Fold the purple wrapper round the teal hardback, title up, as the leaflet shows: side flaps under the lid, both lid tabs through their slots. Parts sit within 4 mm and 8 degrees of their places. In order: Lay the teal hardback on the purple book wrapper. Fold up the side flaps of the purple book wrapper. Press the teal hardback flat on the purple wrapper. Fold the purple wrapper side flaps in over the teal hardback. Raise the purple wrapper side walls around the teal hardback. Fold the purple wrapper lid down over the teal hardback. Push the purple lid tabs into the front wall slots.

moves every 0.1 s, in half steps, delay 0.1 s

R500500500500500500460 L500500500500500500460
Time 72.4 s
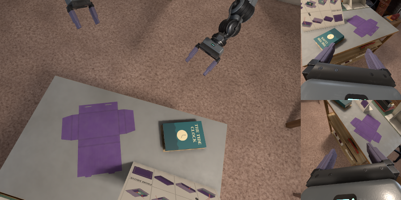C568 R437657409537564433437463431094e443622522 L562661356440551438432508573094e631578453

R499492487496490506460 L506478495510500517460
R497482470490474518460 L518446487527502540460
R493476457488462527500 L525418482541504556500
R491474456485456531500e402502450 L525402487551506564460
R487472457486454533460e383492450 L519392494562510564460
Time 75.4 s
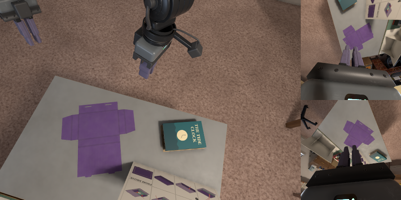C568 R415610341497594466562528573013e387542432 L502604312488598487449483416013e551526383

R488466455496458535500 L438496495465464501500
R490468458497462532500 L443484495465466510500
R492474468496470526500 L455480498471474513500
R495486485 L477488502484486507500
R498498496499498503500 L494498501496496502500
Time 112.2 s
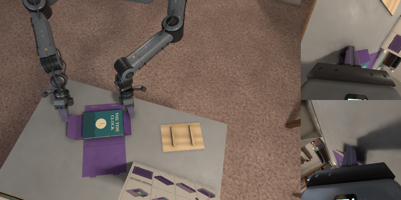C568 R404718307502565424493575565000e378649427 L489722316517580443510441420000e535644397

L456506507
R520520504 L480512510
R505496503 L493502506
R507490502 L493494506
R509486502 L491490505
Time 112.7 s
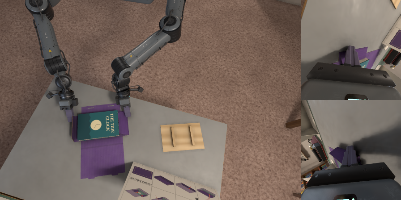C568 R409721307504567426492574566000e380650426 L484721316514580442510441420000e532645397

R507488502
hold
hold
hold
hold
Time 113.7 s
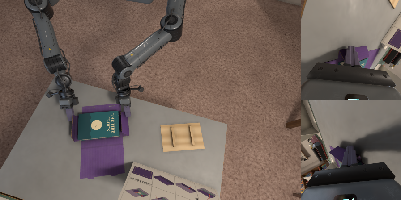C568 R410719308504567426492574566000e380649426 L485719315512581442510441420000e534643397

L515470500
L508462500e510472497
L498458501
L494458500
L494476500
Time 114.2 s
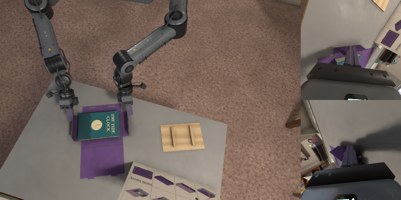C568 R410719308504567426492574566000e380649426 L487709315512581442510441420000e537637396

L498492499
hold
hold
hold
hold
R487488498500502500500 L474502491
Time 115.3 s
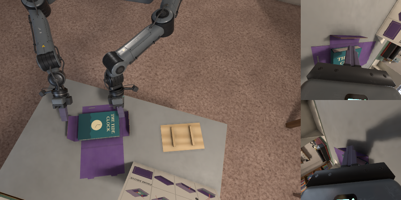C568 R404711306503567426493574566000e378645426 L476709311511581442509441419000e522639399

R539490471498500501500 L523516499
R545504461496500499500 L530510502
R542520466496500499500 L534508502
R531528478496500499500 L539510503
R517534489e527518492 L535518504
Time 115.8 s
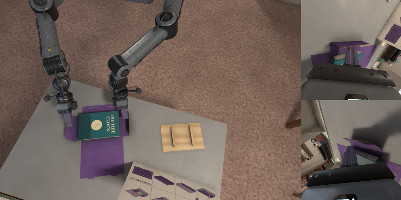C568 R414710298503565424493576565000e389646421 L482713311512581442509441420000e529640397

R508536498e517514495 L528524504
R502530501 L520526502
R501522502 L513528502
R502516499 L507526502
R504512501 L502520501
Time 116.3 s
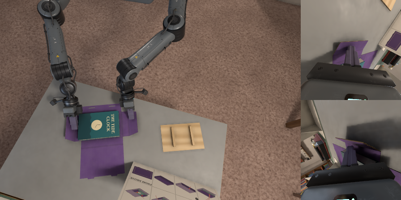C568 R417718297503564423493577564000e394651419 L489720312511581442509441420000e537643396

R506506500 L502512499
R509502502
R513502502
R513500502
R513500502
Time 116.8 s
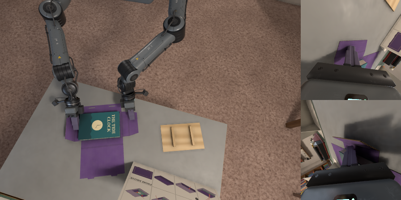C568 R418720297503564423493577564000e395652419 L489722312511581442509441420000e537644396

R513500500
hold
hold
hold
R496498499 L502496499
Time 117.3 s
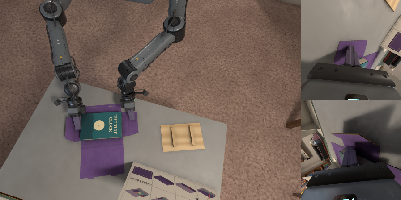C568 R420720297503564423493577564000e396652419 L489722312511581442509441420000e537644396

R489492499 L504484499
R482478503502502501500 L506474500
R477466507504500501500 L508468500
R466460510504500501500 L510464499e512474498
R456460513 L511464501
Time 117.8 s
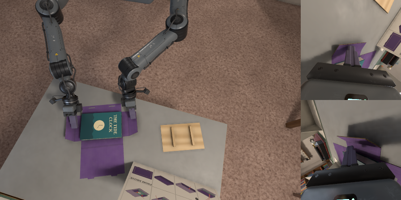C568 R416714298503566425493575566000e393649419 L491716312511581442509441420000e539642396

R446468514502500499500 L517472501
R442484515 L523482501
R449502511 L528498502
R462520507 L526510503
R478530504 L516522499
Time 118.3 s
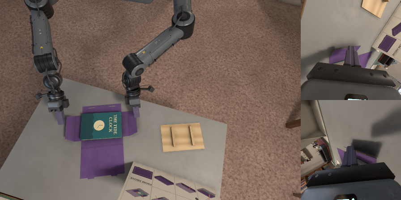C568 R402710301503567426493574566000e383645424 L496711312511581442509441420000e545637396

R492528500 L507528496
R498518499 L499518496
hold
hold
L500500500
R500498500 L500498500
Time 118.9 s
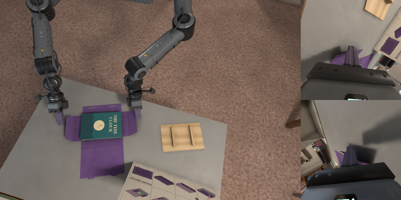C568 R400715301503567426493574566000e383648424 L498715311511581442509441420000e546640396

R499484498 L500484500494500500500
R505470494 L496470495487500498500
R532470488498500501500 L470470484480500498500
R562484485496500499500e526492484 L442482474477500499500
R574502482494504500500 L435500463477502499500
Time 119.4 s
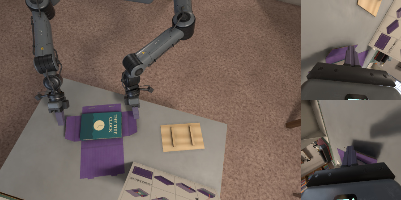C568 R405709300503566425493575566000e384646423 L493710309512574433508432427000e546638396

R568518482494506500500 L444518458479506498500e439518506
R549530489496504499500 L462530470485506498500
R527536494498504501500 L477534486491504498500
R512536498 L484536496
R513528500 L489528497498500501500
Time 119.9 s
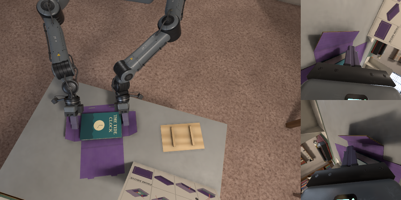C568 R419716297500563422496577563000e394649419 L482716301511563423504423437000e532644397

R511516501 L489518499
R513508500 L487508500
R515504502 L485504500
R521502502 L484500501
R521498502499498498500 L484496501
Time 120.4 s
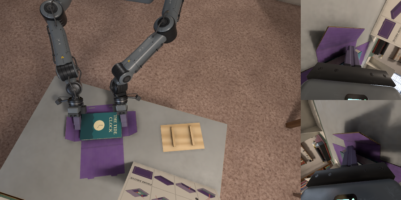C568 R420719297499563422496578563000e396652419 L480719301512563423504422437000e527647398

R521492502 L482492501
R521488502 L482488503
R520486498 L482486503
R520488496499496498500 L483488505499500502500
R520490498499494498500 L481490508499498502500
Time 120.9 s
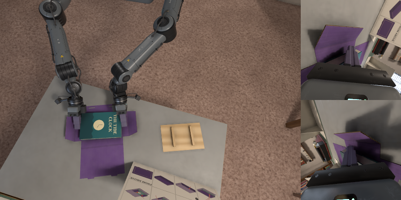C568 R420718297499563422495578563000e395651419 L480718301512563423504422437000e527647398

R518494499499492498500 L480494510499496502500
R518498499 L481498512499496502500
R520502498499496496500 L481502508
R523504499 L484504503501500504500
R521506500 L484508503
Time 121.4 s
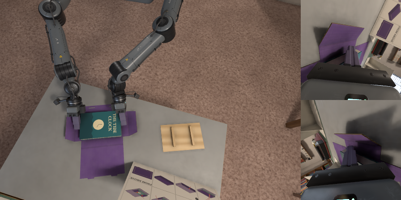C568 R420718297502563422493578563000e395651419 L479718302515563423506422438000e526647398

R520508498 L482508503
R514506498 L489504503
R508504500 L495502506
R502500499 L502500506
R494494500 L510494505500500500500
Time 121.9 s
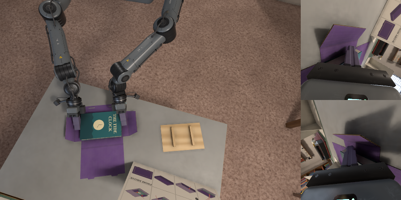C568 R420719297503563422493578562000e395652419 L479719303513563423507422437000e527648398

R485476498500500500500 L518474503
R476458497 L524456503
R462456505504500501500 L534456511504500501500
R451466517509500502500 L546466522509500502500e556462492
R442480522511500501500e468470512 L555480529511498501500e561472494
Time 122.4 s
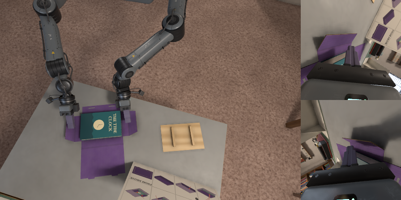C568 R413711297503564423493577564000e391648420 L486711305513565425507424436000e536643396

R440492522511500501500 L558494533510498499500e563484496
R445504512506500500500 L553508524506500500500
R457526509504500501500 L543526516504500501500
R475534506 L526534509
R488532502 L509532503502500499500
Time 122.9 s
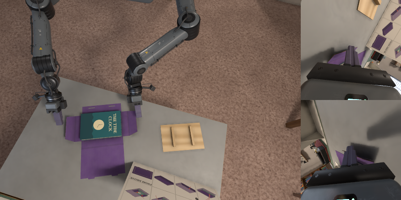C568 R399712301503569428492572569000e384644423 L499713312513569429508428431000e551639396

R496520499 L502518499
L499506498
hold
hold
R508510500 L497516503
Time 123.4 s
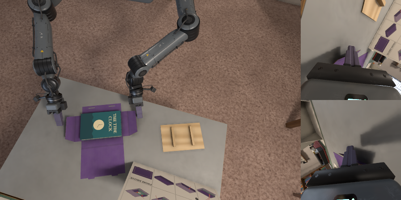C568 R398716301502569428492572569000e385647423 L500716312513570429508428431000e552641396

R514518498500498500500 L495530504500498500500
R516516499 L492522502
R515506500 L490502501
R515498500 L485488498
R515492502 L479482498
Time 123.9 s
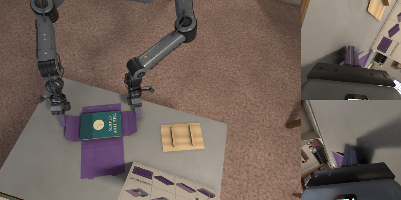C568 R402719301503569428492572569000e387648422 L498720312514570430508428431000e550643396

R516490504 L475482499
R518490503 L472486498
R521494502 L472492498
R526494503 L470494497
R528492502 L470494497
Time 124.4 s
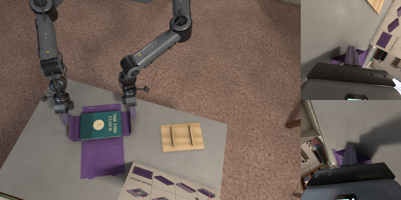C568 R407717302503569428492572569000e387647422 L491716312514570430508428431000e544643396

R526488503 L472492498
R526484503 L477488499
R526482503 L477482499
R525484501 L476482497
R525488501 L476488497
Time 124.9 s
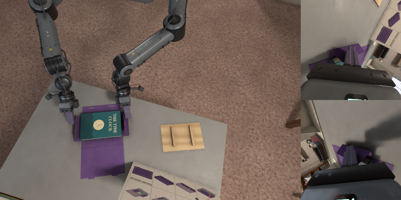C568 R414713303503569428492572569000e387645421 L484713311514570430508428431000e537642396

R517494501 L485494498
hold
hold
hold
hold
R508500500 L506492500502512491500
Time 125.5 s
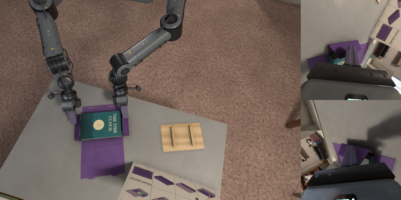C568 R417711303503569428492572569000e388644421 L481712311514570430508428431000e533642397

R515498502 L513486500502522480500
R519498501 L517486501504526478500e519472494
R513498500 L517488501504528478510
R491496498 L515486500502528479507
R470496497 L514486498501528481509
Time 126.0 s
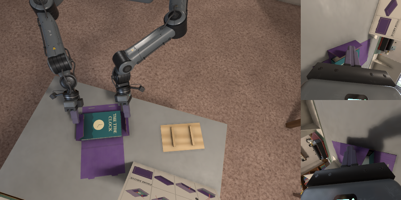C568 R420711303503569428492572569000e389644421 L484709311511569429484431430000e538637396

R453504495 L514488498501528481500
R448514495 L514488498501528481506
R455526495 L512490498501530481500
R463534496 L512492498501530481505
R481536499 L510496499501528481500
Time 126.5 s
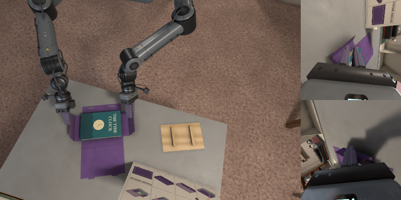C568 R408715302503569428492572569000e387647422 L488705310503568427449438440018e547630396

R494530500e508510498 L508496500499528482507
R500518500 L506498500497528482500
L508500498496528480506
L504500499496530480500e516482504
L504500501495530483506
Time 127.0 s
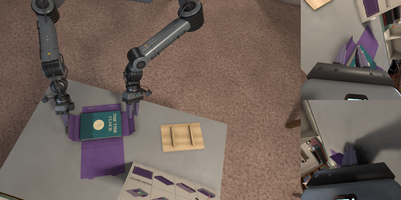C568 R406720301503569428492572569000e388649422 L490704310497567426427448456031e551626396

L504500501495528483500
L504504501494528481507
L502502499494530481500
L502504501495528485500e521502500
R500500500 L501502502497516490500
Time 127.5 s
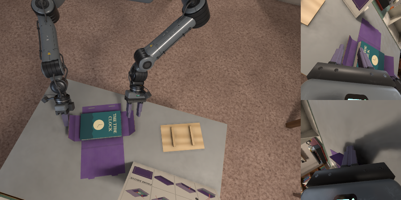C568 R406720301503569428492572569000e388649422 L491705310488565425409462482044e556622398

hold
R498500501
hold
L500504500501500502500
L493522498500500506500
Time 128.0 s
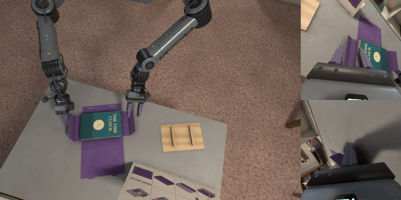C568 R406720301503569428492572569000e388649422 L491705311485565426407466489044e557623398

L487538498499500511500
L485538498499500511500
L487532498498500507500
L489526499499500504500
L492520500
